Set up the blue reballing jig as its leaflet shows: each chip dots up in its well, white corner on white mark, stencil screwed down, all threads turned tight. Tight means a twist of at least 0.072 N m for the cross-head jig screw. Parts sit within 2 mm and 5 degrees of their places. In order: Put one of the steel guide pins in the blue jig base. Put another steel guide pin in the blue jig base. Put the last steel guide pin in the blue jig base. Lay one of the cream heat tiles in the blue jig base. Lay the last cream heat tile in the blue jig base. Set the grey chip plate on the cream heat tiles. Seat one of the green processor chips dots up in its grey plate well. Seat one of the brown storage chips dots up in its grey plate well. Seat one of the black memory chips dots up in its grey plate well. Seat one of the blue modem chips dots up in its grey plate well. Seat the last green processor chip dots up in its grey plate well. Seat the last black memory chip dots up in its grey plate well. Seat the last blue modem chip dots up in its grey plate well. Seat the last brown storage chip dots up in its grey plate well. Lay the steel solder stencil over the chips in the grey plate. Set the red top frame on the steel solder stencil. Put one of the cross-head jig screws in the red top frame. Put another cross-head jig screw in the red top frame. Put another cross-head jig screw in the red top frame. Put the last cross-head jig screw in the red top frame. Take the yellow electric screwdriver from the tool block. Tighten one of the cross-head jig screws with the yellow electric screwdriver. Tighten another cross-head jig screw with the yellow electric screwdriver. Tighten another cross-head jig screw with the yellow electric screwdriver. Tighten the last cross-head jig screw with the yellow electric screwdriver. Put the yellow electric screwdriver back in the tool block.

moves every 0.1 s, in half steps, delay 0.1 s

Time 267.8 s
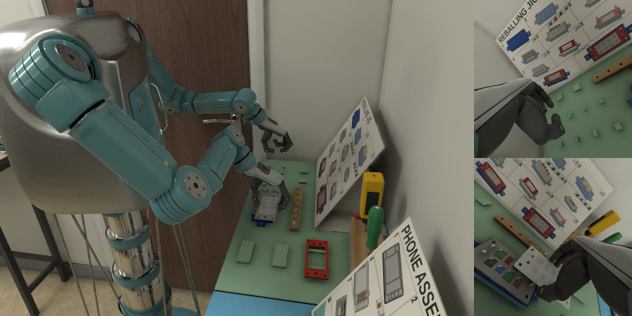C527 R515640460502600499597498474050t514509624i521574625m504575625e467589397 L528635527500600500400500497008t518469606i518436608m506457574e437590557

R493508567501496499500e516478555
R497518534e516480530
R500520508e511488508
R500510500
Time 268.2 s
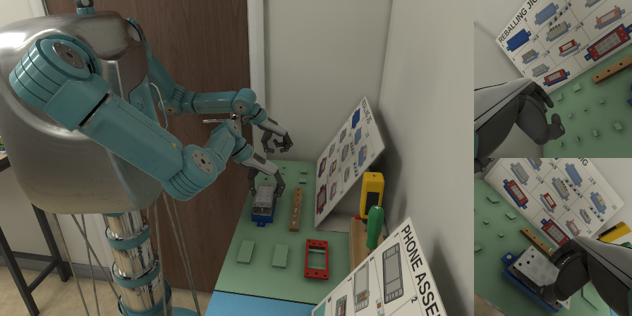C527 R514642475502600499597497477050t514509624i521574625m504575625e469585410 L528635527501600499400501497008t518469606i518436608m506457574e437590557

hold
Rt501530495
hold
hold
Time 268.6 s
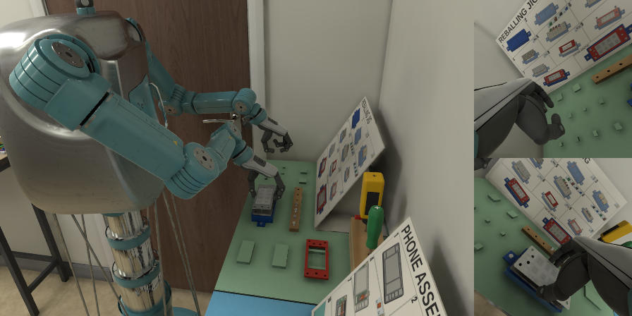C527 R514643475502600499597498477050t514509624i521574625m504575625e470585410 L528635527501600499400501497008t518469606i518436608m506457574e437590557

R503504500499502504500
R504506501497504506500e509490511
hold
hold
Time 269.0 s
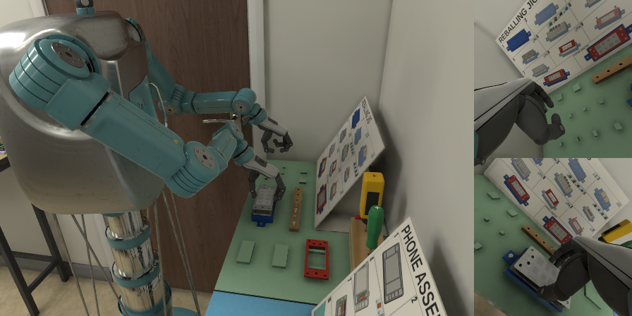C527 R514644475500600499597500476050t513509624i521574625m504575625e470584411 L528635527501600499400501497008t518469606i518436608m506457574e437590557

hold
R500500500500502500500
hold
R500500500500502500500t504530495
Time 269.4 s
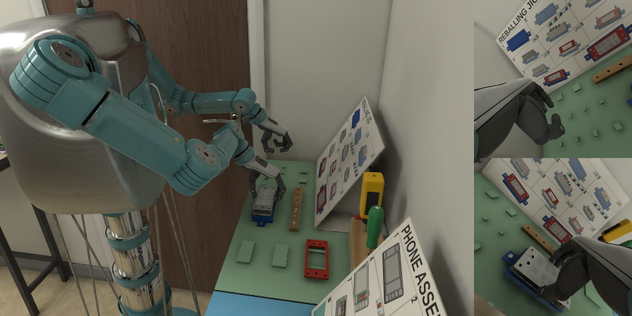C527 R514644475500600498597500475050t513509624i521574625m504575625e471583412 L528635527501600499400501497008t518469606i518436608m506457574e437590557

R500500500
R500504500
R500508500
R500508500
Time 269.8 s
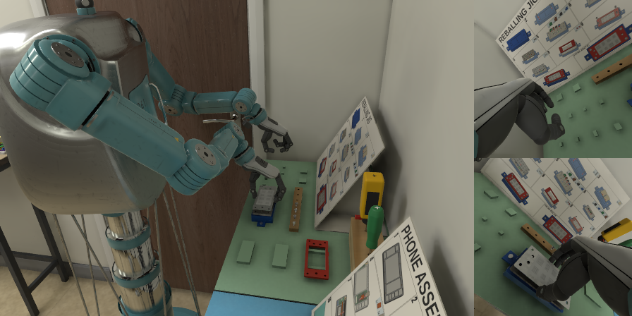C527 R514645475500600498597500474050t514509624i521574625m504575625e471584412 L528635527501600499400501497008t518469606i518436608m506457574e437590557

hold
hold
hold
hold
R500502500500498500500
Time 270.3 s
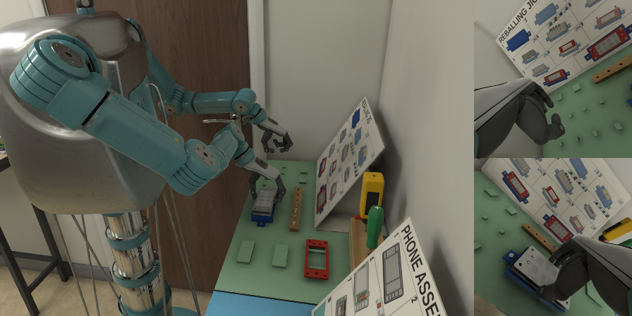C527 R514645475500600498597500474050t514509624i521574625m504575625e470584412 L528635527501600499400501497008t518469606i518436608m506457574e437590557

hold
R499504499
R499504499
R500504500
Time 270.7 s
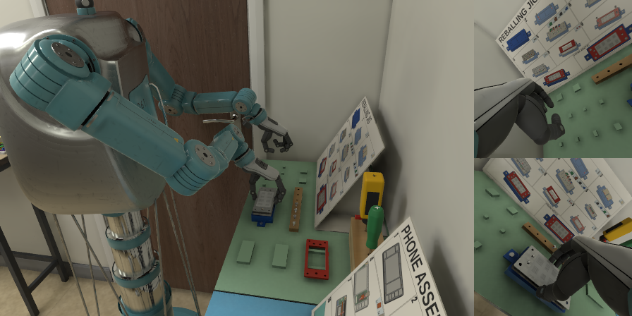C527 R514646475500600498597500475050t514509624i521574625m504575625e470584412 L528635527501600499400501497008t518469606i518436608m506457574e437590557

Rt502529495
R500502500
hold
hold
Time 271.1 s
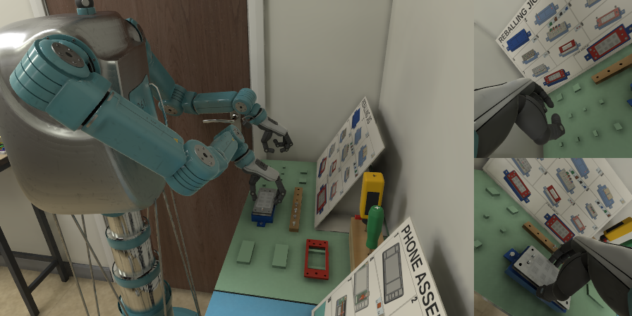C527 R514647475500600498597500475050t514509624i521574625m504575625e470584412 L528635527501600499400501497008t518469606i518436608m506457574e437590557

hold
Rt501515499i500491499m500495499
Rt500499500i500499500m500499500
Ri500501500m500501500
Rt500499500i500501500m500502500
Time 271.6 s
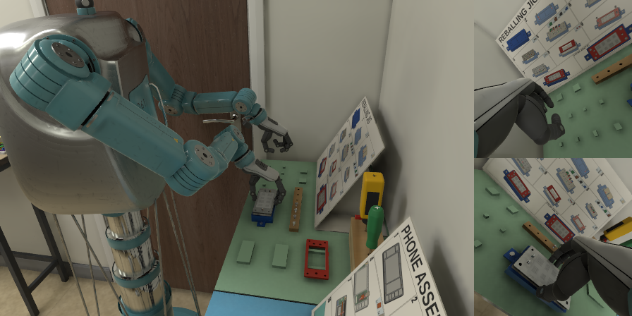C527 R514647475500600498597500475052t514508624i521575626m504575626e470584412 L528635527501600499400501497008t518469606i518436608m506457574e437590557

Rt500499500i500502500m500503500
Rt500498500i500503500m500503500
Rt500494500i500511500m500510500
Rt501496500i500512500m500511500
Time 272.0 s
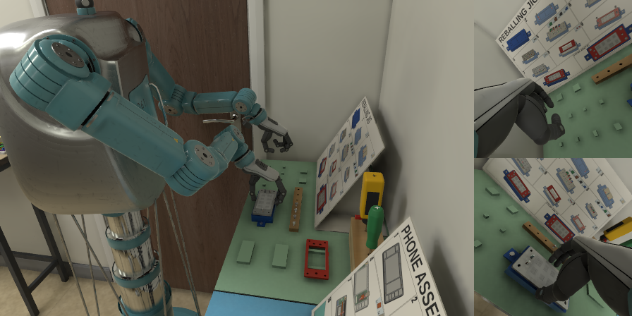C527 R514647475500600498597500475057t514506624i521577626m504578626e470584412 L528635527501600499400501497008t518469606i518436608m506457574e437590557

Rt501499500
Rt500502501
hold
Rt500502500
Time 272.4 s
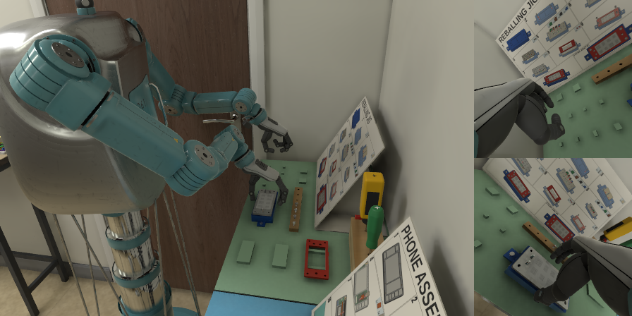C527 R514647475500600498597500475071t515503624i522589626m504589626e470584412 L528635527501600499400501497008t518469606i518436608m506457574e437590557

hold
hold
hold
R501480499t500501500
R504464493m500499500e520484486
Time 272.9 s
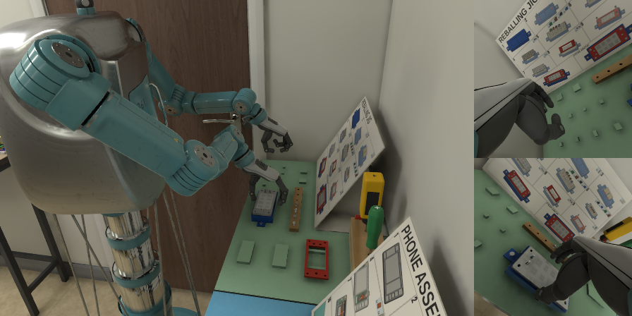C527 R514646475500600498597500475069t515505624i522589626m504589626e470584412 L528635527501600499400501497008t518469606i518436608m506457574e437590557

R514464469e525484463
R525478443e522490440
R535490419e518494422
R543496405500498500500e514492412
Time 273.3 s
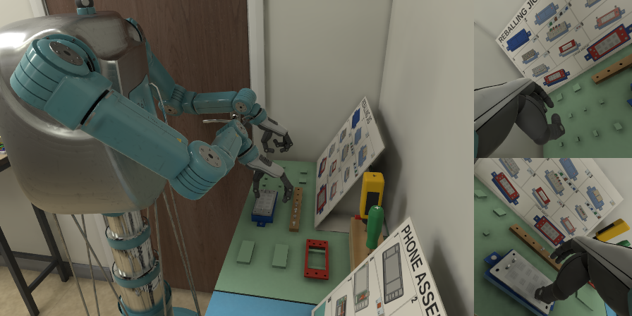C527 R518640466500600498597500475068t515506624i522589626m504588626e474582405 L528635527501600499400501497008t518469606i518436608m506457574e437590557

R546500399e508490409
R546500399e504486411
R546500399503500500500e500482415
R546500399e495480419
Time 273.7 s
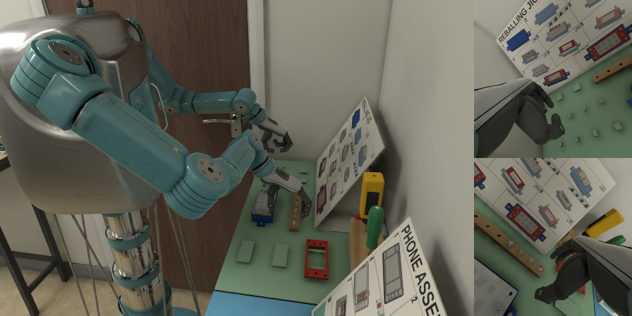C527 R527640445500600499597500476068t515506624i521589626m504588626e476580386 L528635527501600499400501497008t518469606i518436608m506457574e437590557

R545500398e494478424
R545500401500498500500
R541502411
R535508425
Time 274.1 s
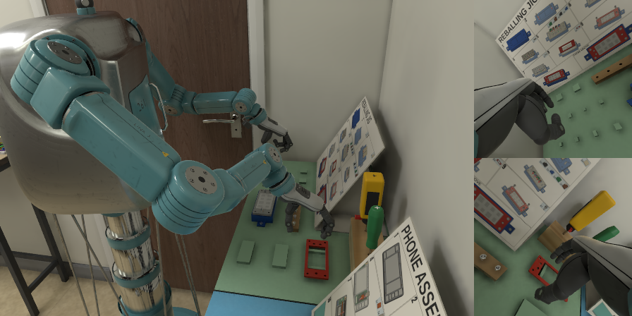C527 R537640424500600500597500477068t515506624i521589626m504588626e475575370 L528635527501600499400501497008t518469606i518436608m506457574e437590557

R520522455
R507528482
R500522497i500499500
hold
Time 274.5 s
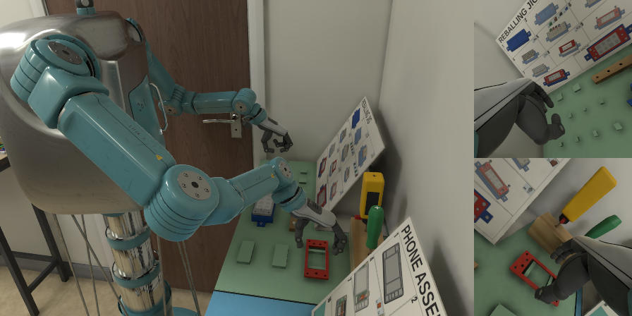C527 R540644415500600500597500477068t515506624i521589626m504588626e473574365 L528635527501600499400501497008t518469606i518436608m506457574e437590557

hold
hold
R501516501
R500530503
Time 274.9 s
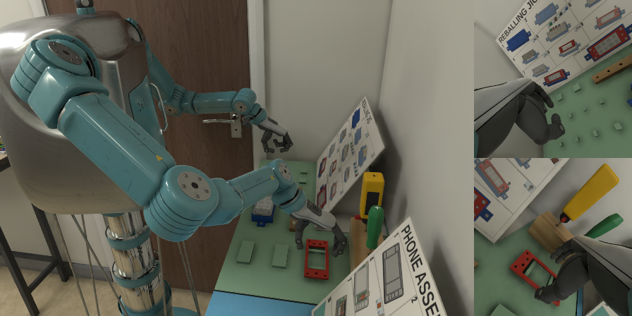C527 R540645416500600500597500477068t515506624i521588626m504588626e473575365 L528635527501600499400501497008t518469606i518436608m506457574e437590557

R499536501
R500532500
R500520500e501502507
hold
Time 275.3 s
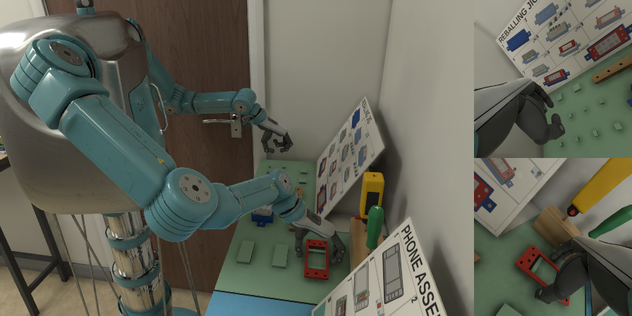C527 R540652416500600500597500477068t515506624i521588626m504588626e472577368 L528635527501600499400501497008t518469606i518436608m506457574e437590557

hold
hold
Rt500503500i500498500m500497500
Rt500508500i500492500m500492500
Rt500512500i500488500m500488500
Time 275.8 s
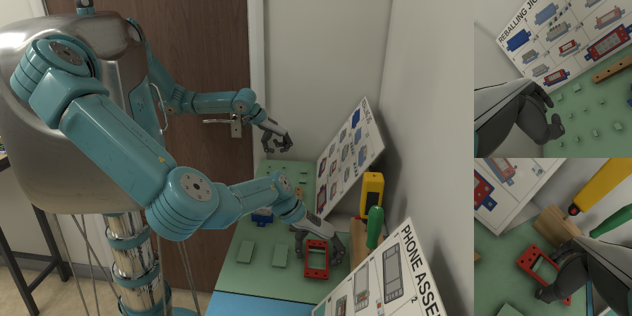C527 R540652416500600500597500477064t515507624i521587626m504586626e472577369 L528635527501600499400501497008t518469606i518436608m506457574e437590557

Rt500506500i500493500m500493500
Rt500505500i500498500m500499500
Rt501513498i499495499m500498498
Rt501520497i499490498m500495498
hold
R500498500t501520497i500486498m501491499
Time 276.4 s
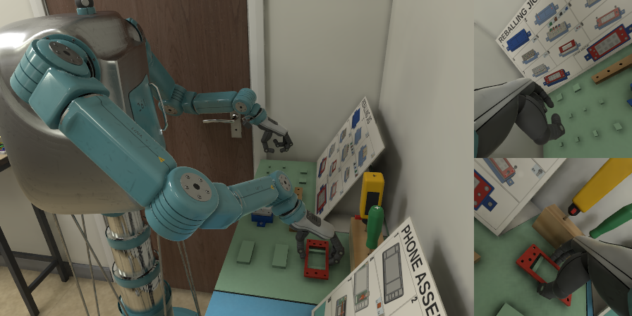C527 R540652416500600500597500477051t515515624i521581625m504581625e472577369 L528635527501600499400501497008t518469606i518436608m506457574e437590557

R500484500
R499468501
R487450510
R470442521
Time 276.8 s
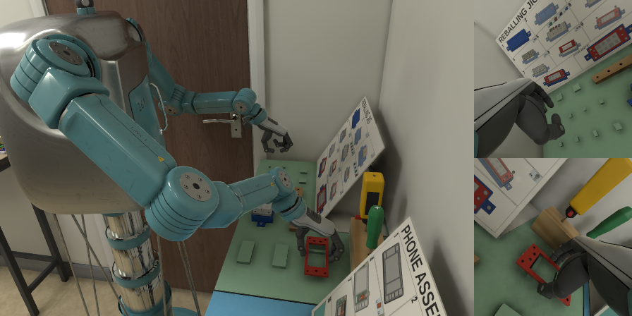C527 R540649416500600500597500477051t515514624i521580625m504580625e472576367 L528635527501600499400501497008t518469606i518436608m506457574e437590557

R445456538
R428478556e496510507
R428494573e499518530
R441500585e503524551
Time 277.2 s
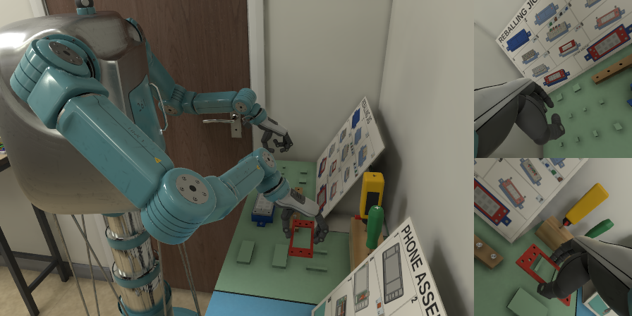C527 R530640423501600500597499477051t515514624i521580625m504580625e471576365 L528635527501600499400501497008t518469606i518436608m506457574e437590557

R454502595e507526569
R465500601e509522582
R472500602e508518589
R477500603e505514592
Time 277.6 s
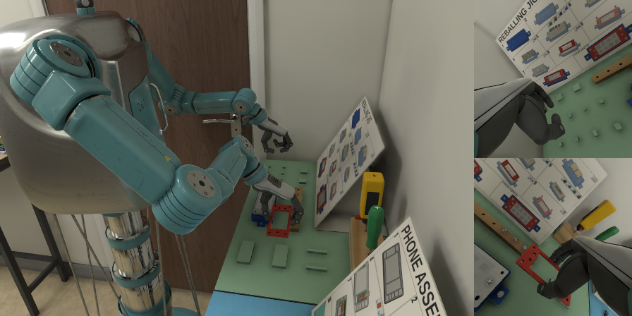C527 R520640443500600500597500477051t515514624i521580625m504580625e473581379 L528635527500600499400500497008t518469606i518436608m506457574e437590557

R478500602e502508595
R479500601e496504595
R482500589e492500585
R483502571e490498569
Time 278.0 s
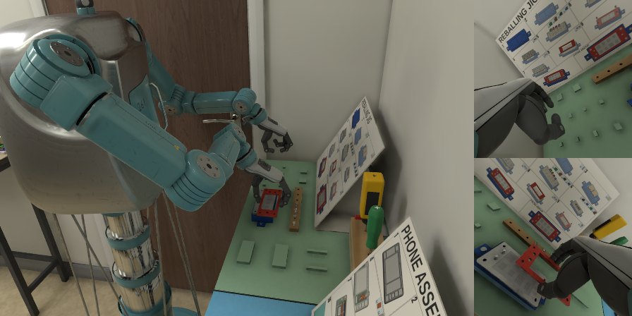C527 R515640465500600500597500477051t515514624i521580625m504580625e474583399 L528635527501600500400501497008t518469606i518436608m506457574e437590557

R490510541
R497520517
R500516503
hold
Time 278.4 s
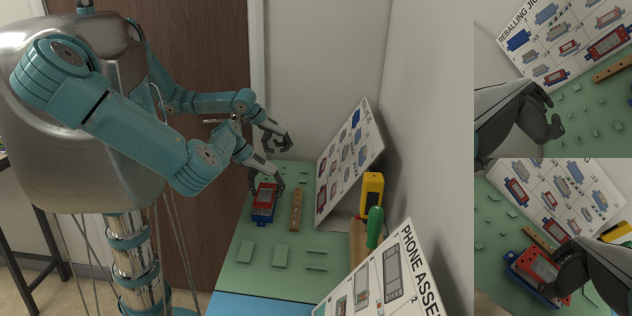C527 R513642475500600499597500477051t515514624i521580625m504580625e472583410 L528635527501600499400501497008t518469606i518436608m506457574e437589557

hold
hold
R500502500499500501500
R501504501496500501500
R501506501
